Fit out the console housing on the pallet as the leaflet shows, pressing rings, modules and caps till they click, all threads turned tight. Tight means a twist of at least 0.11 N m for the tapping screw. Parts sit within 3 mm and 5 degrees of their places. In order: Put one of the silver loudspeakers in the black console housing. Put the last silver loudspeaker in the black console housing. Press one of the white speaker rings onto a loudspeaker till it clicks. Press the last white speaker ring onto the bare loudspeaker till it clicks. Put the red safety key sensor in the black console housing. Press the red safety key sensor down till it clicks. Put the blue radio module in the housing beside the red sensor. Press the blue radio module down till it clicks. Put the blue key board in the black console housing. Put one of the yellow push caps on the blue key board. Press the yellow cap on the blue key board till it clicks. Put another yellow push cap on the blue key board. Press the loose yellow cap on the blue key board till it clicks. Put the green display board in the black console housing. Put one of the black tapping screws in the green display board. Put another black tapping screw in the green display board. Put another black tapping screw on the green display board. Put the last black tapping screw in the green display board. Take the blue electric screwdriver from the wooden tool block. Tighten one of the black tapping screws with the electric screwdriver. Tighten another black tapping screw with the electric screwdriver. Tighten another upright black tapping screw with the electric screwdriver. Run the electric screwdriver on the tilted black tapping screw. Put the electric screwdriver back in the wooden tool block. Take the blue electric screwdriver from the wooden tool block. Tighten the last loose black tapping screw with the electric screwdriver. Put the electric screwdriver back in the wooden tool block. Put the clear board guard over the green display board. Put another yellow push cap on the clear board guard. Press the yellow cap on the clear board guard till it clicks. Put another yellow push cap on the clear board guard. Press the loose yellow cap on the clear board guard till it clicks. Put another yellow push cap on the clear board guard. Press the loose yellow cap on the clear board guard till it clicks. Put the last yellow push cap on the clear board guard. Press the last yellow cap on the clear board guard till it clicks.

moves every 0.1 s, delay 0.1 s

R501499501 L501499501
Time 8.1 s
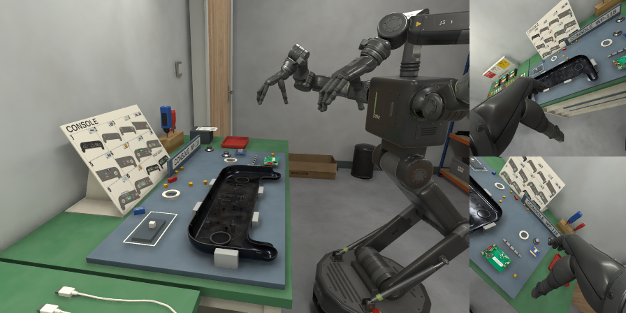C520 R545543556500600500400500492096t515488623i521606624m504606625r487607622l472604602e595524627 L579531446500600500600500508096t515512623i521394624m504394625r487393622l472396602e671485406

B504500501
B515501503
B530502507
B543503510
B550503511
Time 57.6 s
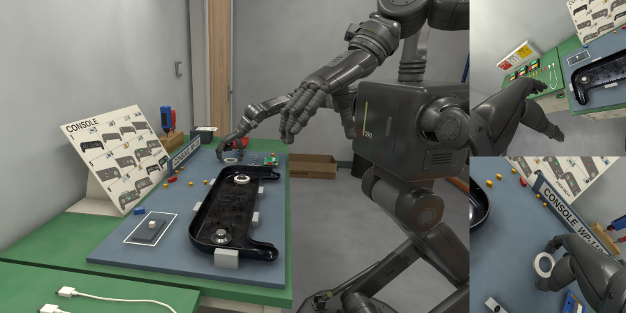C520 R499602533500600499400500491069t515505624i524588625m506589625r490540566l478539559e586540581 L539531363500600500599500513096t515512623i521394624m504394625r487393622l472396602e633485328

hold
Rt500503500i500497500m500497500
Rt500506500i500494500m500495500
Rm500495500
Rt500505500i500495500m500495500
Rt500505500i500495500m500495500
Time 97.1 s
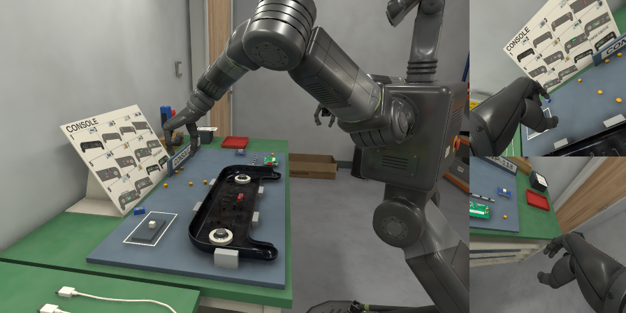C520 R607568562499600500429499571040t515519624i524574625m506574625r490540566l478539559e703528547 L463566437501600500599499489024t516481624i516427625m506456574r490460566l478461559e520491367

L461533485500481501500t499504501i499494501m500500501r500500501l500500501
L461533486500480501500
L462533486500481501500
L463533486500482500500
L472531489500486500500r500500499
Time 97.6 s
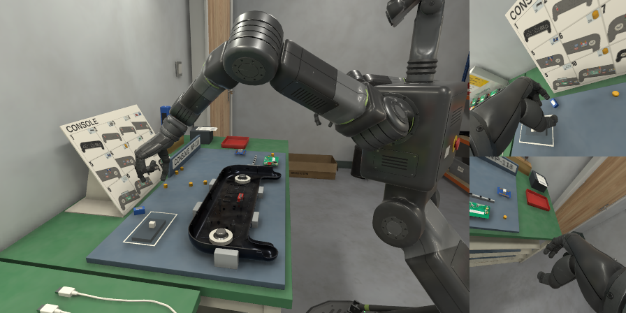C520 R606568562499600500429499571040t515519624i524574625m506574625r490540566l478539559e703528547 L443583430500600500597500522025t515481624i515425625m506457575r490460567l478461560e510498380

L484526494500492501500
L495517498500497501500
hold
hold
hold
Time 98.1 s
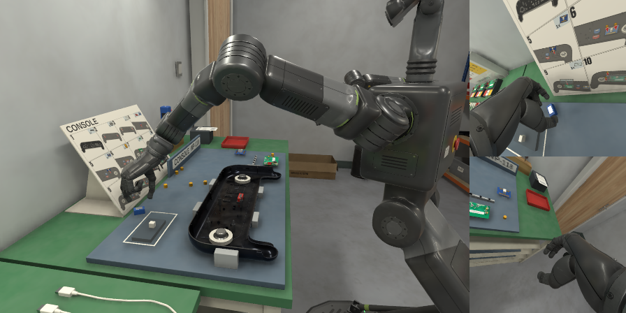C520 R606568562500600500429499571040t515519624i524574625m506574625r490540566l478539559e703528547 L434594427500600500594500535026t515482625i515425625m506457575r490460566l478461560e506505388

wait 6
L501498499
hold
hold
hold
L500493494500499500500
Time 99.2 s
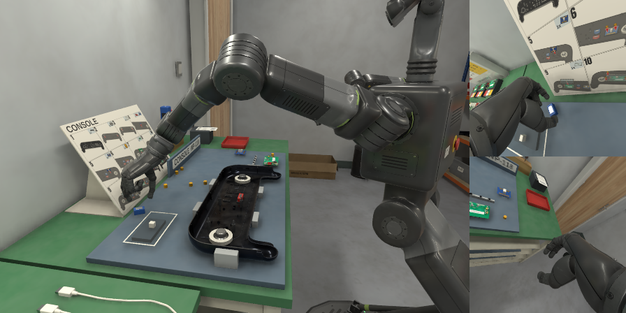C520 R606568562500600500429499571040t515519624i524574625m506574625r490540566l478539559e703528547 L435594427500600500594500535026t515482625i515425625m506457575r490460566l478461560e506505387

L500489489
L501496488
L501506492
L501508496
L500503499
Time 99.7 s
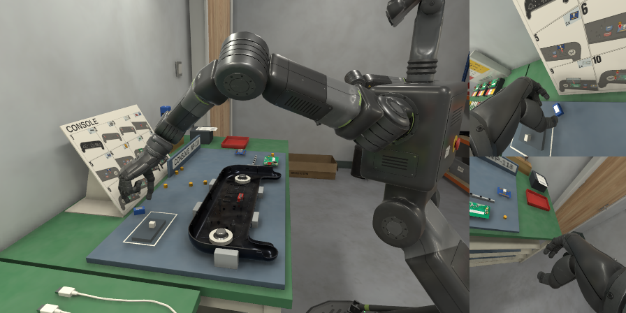C520 R607568562499600500429499571040t515519624i524574625m506574625r490540566l478539559e703528547 L435594423500600500593500536026t515482625i515425625m506457575r490460566l478461560e507504384

hold
hold
hold
L501505500
L501511500501500500500
L500515501
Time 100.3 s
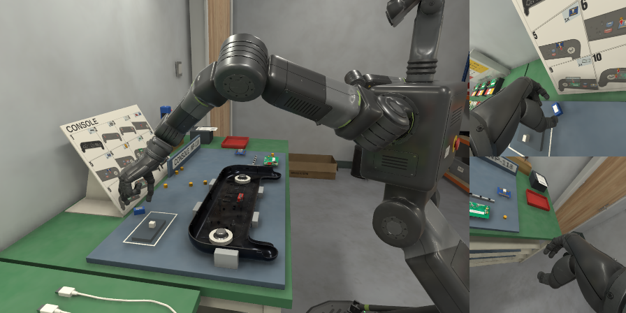C520 R606568562499600500429499571040t515519624i524574625m506574625r490540566l478539559e703528547 L435595423500600500593500536026t515482625i515425625m506457575r490460566l478461560e506505384

L500515501
L500511501
L501507500
hold
L501500500
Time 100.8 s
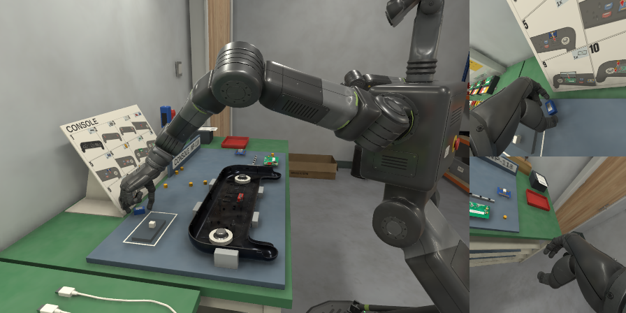C520 R606568562500600500429499571040t515519624i524574625m506574625r490540566l478539559e703528547 L435602423500600500593500536026t515482625i515425625m506457575r490460566l478461560e505508386

hold
L500499500t500494500i500505500
hold
Lt500495500i500505500
Lt500495500i500505500
Lt500496500i500505500
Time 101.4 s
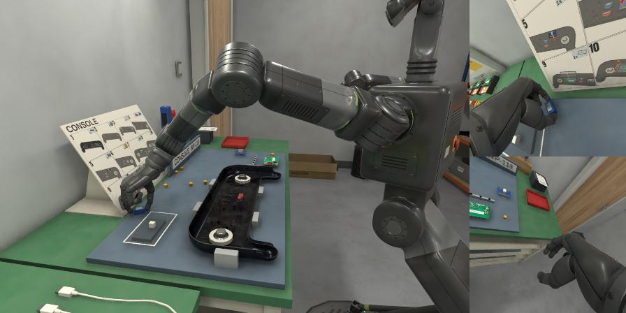C520 R606568562500600500429499571040t515519624i524574625m506574625r490540566l478539559e703528547 L434602423500600500593500536017t515475625i515430626m506457575r490460566l478461560e505508386

Lt500495500i500505500
Lt500496499i500505499m500500499l500500499
Lt501486496i502514496m500500497r500499498l501500497
Lt502477492i503523492r500500497
Lt503475491i504524491m500500497r500500497l501500497
Lt503474491i504525491m500500497r500500497l501500497
Lm500500497r500500497
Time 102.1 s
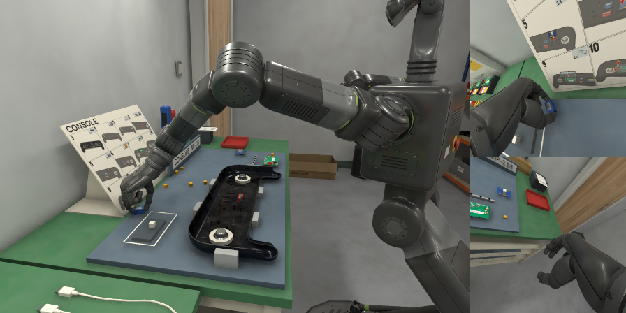C520 R606568562500600500429499571040t515519624i524574625m506574625r490540566l478539559e703528547 L434602423500600500593500536013t515472624i515433625m506456572r490460563l479461557e505508386

Lm500500497r500500497l500500498
Lm500500497r500500497l500500498
hold
L501497500m500500497r500499498l500499498
L502487500500501500500
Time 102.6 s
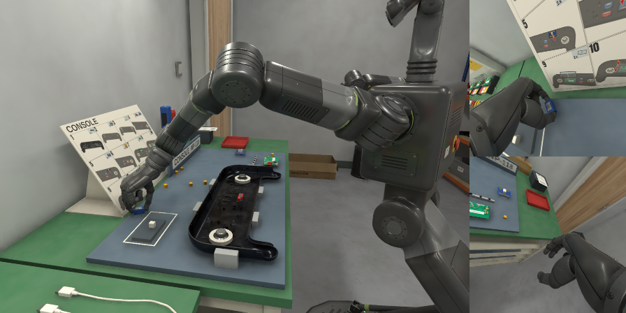C520 R606568562500600500429499571040t515519624i524574625m506574625r490540566l478539559e703528547 L434602423500600500593500536013t515472624i515433625m506456567r490460559l479461553e505508386

L504476501501503500500m500500497r500499498
L511467503501509500500e511481482
L518465505500516500500m500499498r499499499l500499499e514480475
L521471507499519500500
L522481507500520500500
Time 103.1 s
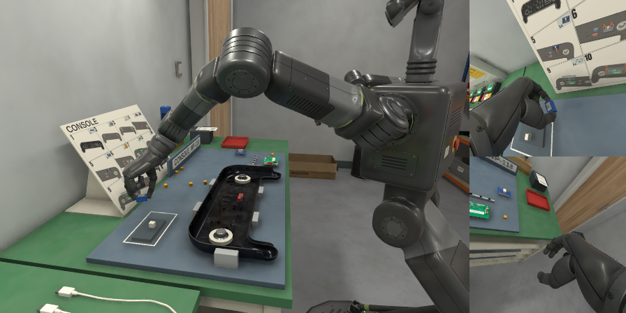C520 R606568562500600500429500571040t515519624i524574625m506574625r490540566l478539559e703528547 L438590424500600501597500525013t515472624i515433625m506456563r490459557l478459552e509502379

L521491507500520500500r500498499
L521496507500520500500
L521498508500520500500
L521499507500520500500
L521499507500520500500
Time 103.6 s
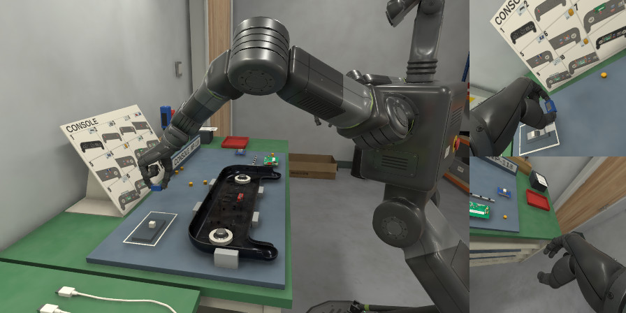C520 R606568562500600500429499571040t515519624i524574625m506574625r490540566l478539559e703528547 L449585428500600501600500490013t515472624i515433625m506455562r490457556l478459551e514501367

L521499507500520500500
L521499507500520500500
L521499508500519500500
L521500508500519500500e506502489
L521499508501520500500e506500490
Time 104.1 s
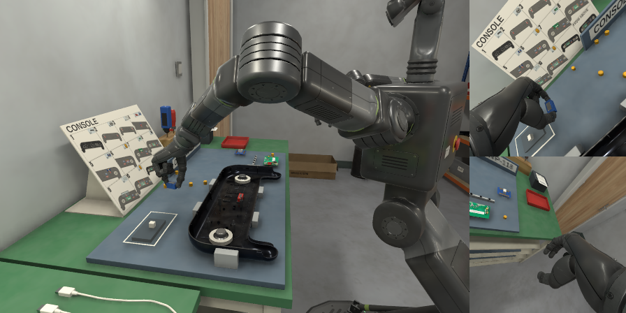C520 R607568562499600500429499571040t515519624i524574625m506574625r490540566l478539559e703528547 L459585432500600500590500457013t515472624i515433625m506455562r490457556l478459551e517503359

L521499507501520500500
L521499507500520500500
L521500507500520500500
L521499508500520500500
L521499508500520500500
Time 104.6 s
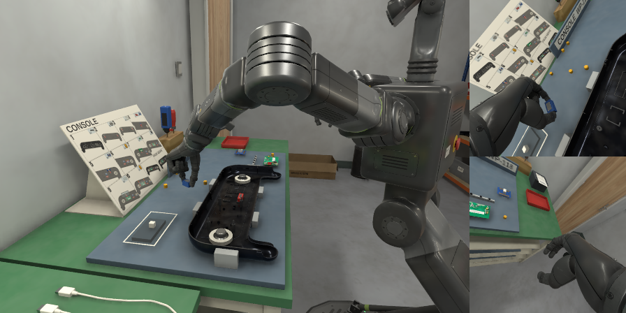C520 R607568562499600500429499571040t515519624i524574625m506574625r490540566l478539559e703528547 L470585435500600501570501429013t515472624i515433625m506455562r490457556l478459551e519504354

L521499508500520500500
L521500507500520500500
L521499507500520500500
L521499507500520500500
L521500507500520500500
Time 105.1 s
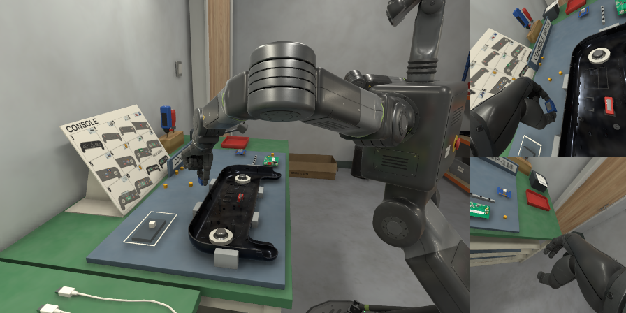C520 R607568562499600500429499571040t515519624i524574625m506574625r490540566l478539559e703528547 L480585439500600501542501409013t515472624i515433625m506455562r490457556l478459551e520511350

L521500508500520500500
L521500508499520500500
L521501507499520500500
L521504507500520500500
L520515508500520500500
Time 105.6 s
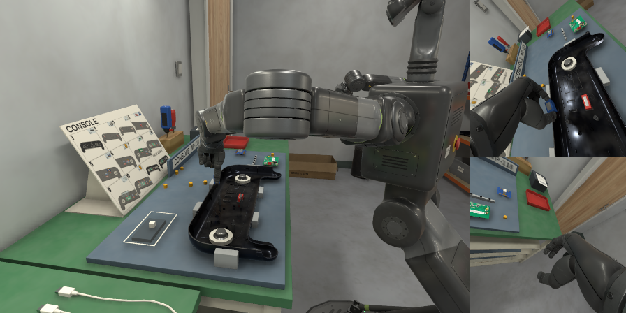C520 R607568562499600500429499571040t515519624i524574625m506574625r490540566l478539559e703528547 L492586443499600500505500400013t515472624i515433625m506455562r490457556l478459551e518519349

L518525507500518500500
L513528505500512500500
L506524503500506500500
L502514501
hold
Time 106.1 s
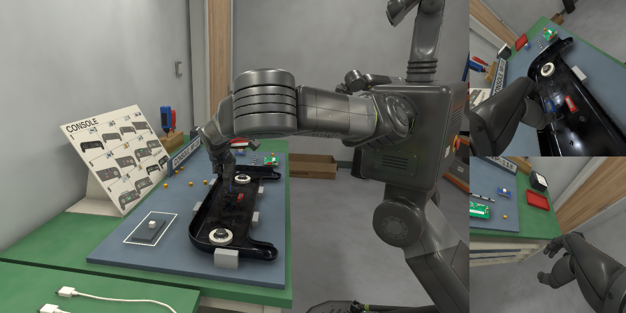C520 R607568562500600500429499571040t515519624i524574625m506574625r490540566l478539559e703528547 L498596446499600500483500401013t515472624i515433625m506455562r490457556l478459551e514518354

hold
hold
L500500500
hold
hold
hold
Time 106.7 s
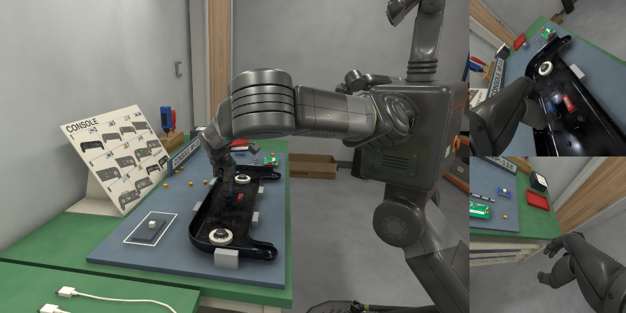C520 R607568562499600500429499571040t515519624i524574625m506574625r490540566l478539559e703528547 L498598446499600500483500401013t515472624i515433625m506455562r490457556l478459551e514519355

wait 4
L498501499498501496500
L497502497496501493500
L497503497494500491500
L497502497494500492500
L498502498496500495500
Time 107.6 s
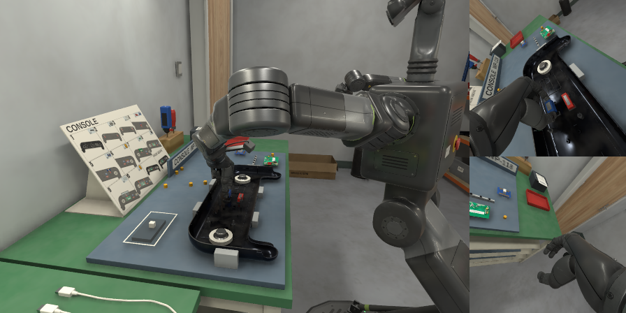C520 R607568562499600500429499571040t515519624i524574625m506574625r490540566l478539559e703528547 L498599444507600496482497402013t515472624i515433625m506455562r490457556l478459551e512518358

L499502499
L500502499
L500501500
L500501501
L499500502
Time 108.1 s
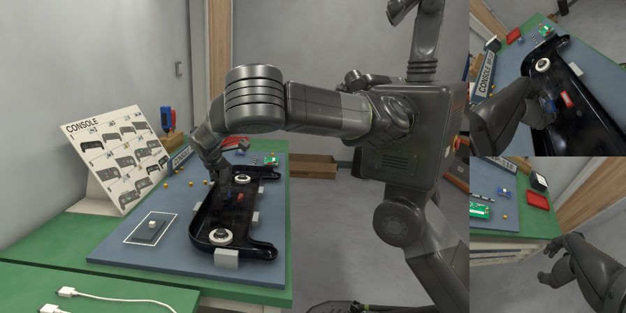C520 R607568562499600500429499571040t515519624i524574625m506574625r490540566l478539559e703528547 L497600444511599492482494402013t515472624i515433625m506455562r490457556l478459551e511517360

L498500502
hold
L500500501503500503500
L501500500506500506500
L502500498508500508500
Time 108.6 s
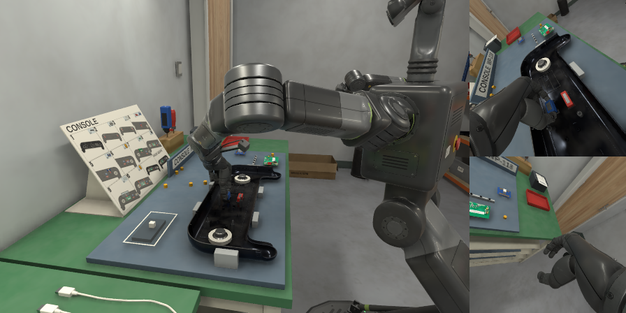C520 R607568562499600500429499571040t515519624i524574625m506574625r490540566l478539559e703528547 L497600444510599493482495402013t515473624i516434625m506455562r490457556l478459551e511517360

L502500498508500508500
L502500499505500506500
hold
L501500500
hold
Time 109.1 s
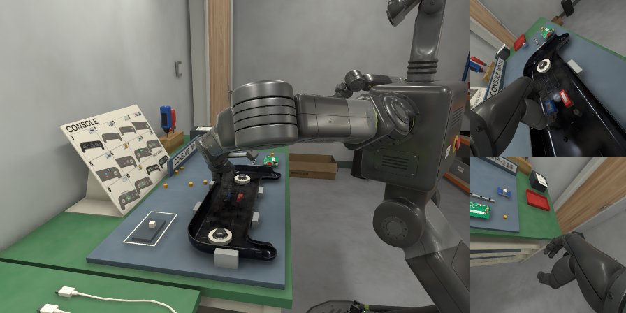C520 R607568562499600500429499571040t515519624i524574625m506574625r490540566l478539559e703528547 L497600444500600503482503402013t515472624i516434625m506455562r490457556l478459551e515522353

hold
hold
Lt502476492i504524491
L500500500t501482495i502518494
Lt500494499i500506499
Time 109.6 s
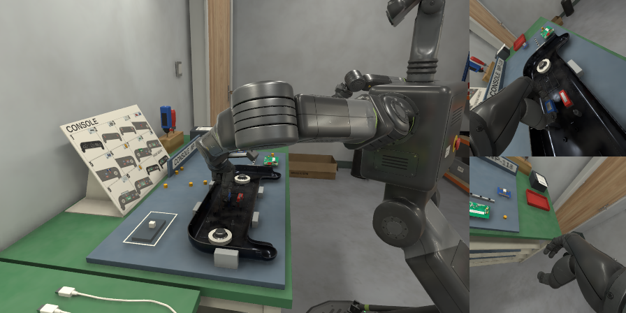C520 R607568562499600500429499571040t515519624i524574625m506574625r490540566l478539559e703528547 L497600444500600503482503402013t515473624i516434625m506455562r490457556l478459551e515522353

L500500500t500501500i499500500
Lt500501500i500499500
Lt500501500i500498500
Lt500502500
Lt501506500i501495500m500500502r500501501l500501501
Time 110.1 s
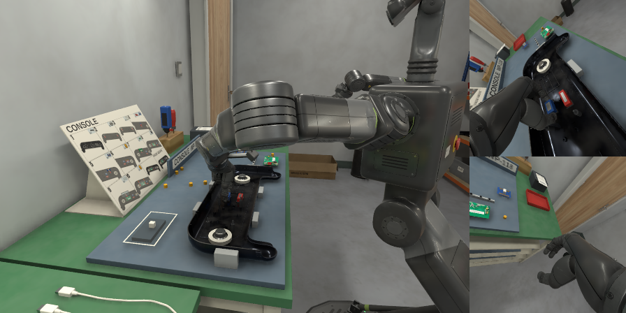C520 R607568562499600500429499571040t515519624i524574625m506574625r490540566l478539559e703528547 L497601444500600503482502402017t515475624i515431626m506455562r490457556l478459551e515522353

Lt500505500i500495500m500501506r500501502l501502503
Li500497500m500502507r500502506l501502505
Lm500501507r500501504
Lm500500506r500503504
L500495500r500502503l500500502
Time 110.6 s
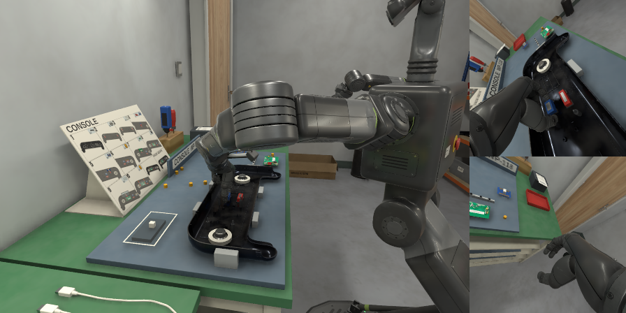C520 R607568562499600500429499571040t515519624i524574625m506574625r490540566l478539559e703528547 L497601444500600503482502402023t515480624i515426626m506457571r490459561l479461556e515523353

L500491500r500501503
L500489500l500500502
L500489500t500497500i500504500m500500501r500499503l500500502
L500493501499500499500t500495500i500506500r500499502
L500496503498500499500t500495500i500506500
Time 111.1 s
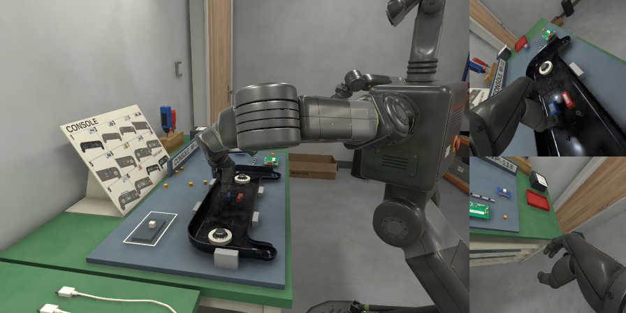C520 R607568562499600500429499571040t515519624i524574625m506574625r490540566l478539559e703528547 L497597444500600503482502402021t515479624i515428626m506457574r490460565l478461559e515523351

Lt500495500i500506500
L500499501499500500500t500496500i500506500
L500500500t500496500i500506500
Lt500495500i501507500
Lt500495500i501507500
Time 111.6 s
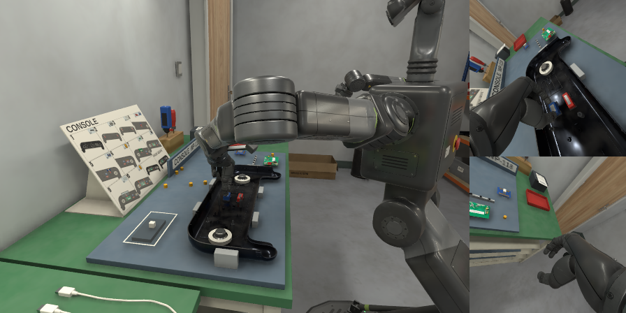C520 R607568562499600500429499571040t515519624i524574625m506574625r490540566l478539559e703528547 L497596444501600500482501402010t515472625i515438626m506457574r490460566l478461559e515521353

L500500500t500495500i501507500
L500503500t500495500i501507500
L500507500t499495500i500506499
L500510500t499495500
L500513499t500494499
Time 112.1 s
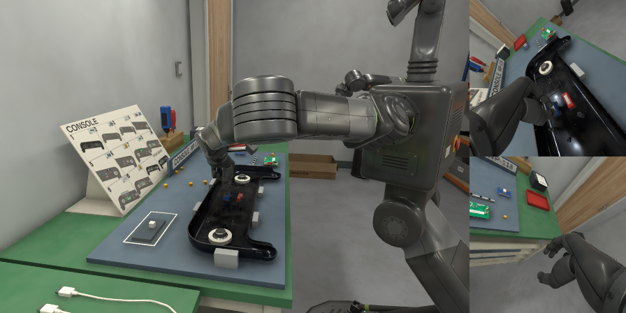C520 R607568562499600500429499571040t515519624i524574625m506574625r490540566l478539559e703528547 L497597444501600501482501402000t515466625i517448626m506457574r490460566l478461559e514521353

L500515499t500492499
L500516499t500492499
hold
Lt501489497i501507498m500500499r500500499
L499517498t501481493i502514494m500500497r500500497l501499498
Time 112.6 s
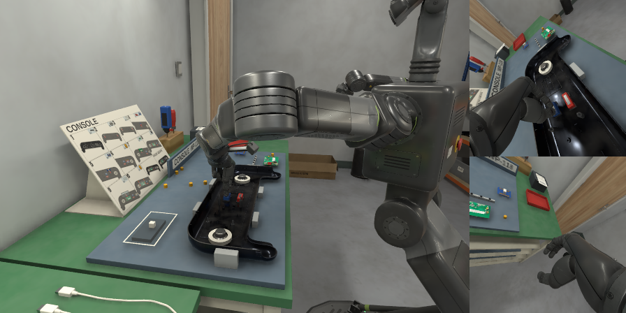C520 R607568562499600500429499571040t515519624i524574625m506574625r490540566l478539559e703528547 L497597444500600500482500402000t515465626i517449625m506457574r490460566l478461559e514519355

Lt502474490i504519491
Lm500500497r500500497l501499497
Lt501476490i503514493m500500497r500500497
Lm500500497r500500497l500500498
Lt501477490i503513493m500500497r500500497l500500498
Lt501477491m500500497r500500497l500500498
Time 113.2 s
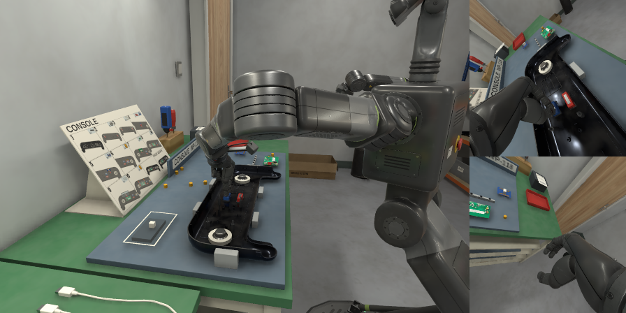C520 R607568562499600500429499571040t515519624i524574625m506574625r490540566l478539559e703528547 L497597444500600499482499402000t516464625i518455623m507457569r490460561l479460555e513519355

L500513499t501478491i503512494m500500497l500499498
L500509499i503511494m500500497r500499497l500499498
L500504499t501479491m500500497l500499498
L500499500i503510494m500499498l500499498
L500492501501498500500t501484493i503507496m500499500r499500500l500500499
